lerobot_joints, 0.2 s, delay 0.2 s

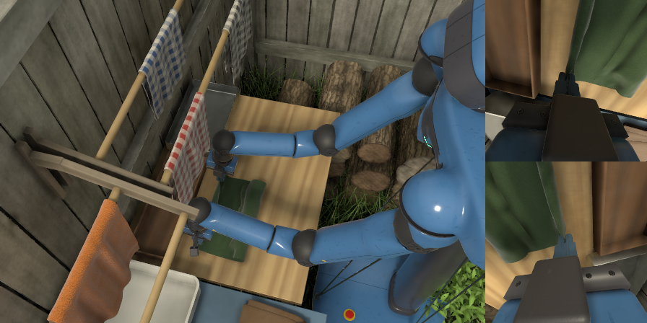R joints -18 36 64 -2 -93 -72, 646 -41 55, 14 0 -99, 99 0 14, 2. L joints -2 31 73 0 -96 -88, 645 198 56, 14 0 -99, -99 0 -14, 6. Torso joints 662. Base. Camera 289 687 1423, 19 -50 -85, -96 -28 -5
{"right_j1.pos": -18.0, "right_j2.pos": 36.2, "right_j3.pos": 64.2, "right_j4.pos": -2.4, "right_j5.pos": -92.9, "right_j6.pos": -72.0, "right_grip.pos": 2, "left_j1.pos": -1.8, "left_j2.pos": 30.9, "left_j3.pos": 73.4, "left_j4.pos": -0.1, "left_j5.pos": -96.4, "left_j6.pos": -88.1, "left_grip.pos": 6, "t1.pos": 662.3, "forward.pos": 0.0, "left.pos": 0.0, "turn_left.pos": 0.0}

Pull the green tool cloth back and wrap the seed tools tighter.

{"right_j1.pos": -20.1, "right_j2.pos": 27.8, "right_j3.pos": 83.8, "right_j4.pos": -5.3, "right_j5.pos": -98.0, "right_j6.pos": -71.0, "right_grip.pos": 2, "left_j1.pos": -2.3, "left_j2.pos": 22.9, "left_j3.pos": 91.8, "left_j4.pos": -0.9, "left_j5.pos": -100.1, "left_j6.pos": -87.9, "left_grip.pos": 0, "t1.pos": 662.3, "forward.pos": 0.0, "left.pos": 0.1, "turn_left.pos": 0.0}
